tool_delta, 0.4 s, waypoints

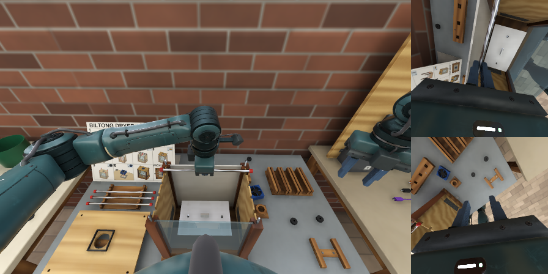R 389 352 260, 0 100 0, 87 0 -48, 44. L -2 405 324, 0 98 20, -2 20 -98, 7. Base. Head 0 40. Camera 711, 0 64 77, 100 0 0

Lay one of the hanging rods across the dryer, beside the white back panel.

R500500500 L499502508500500500493 B500500500 E500500
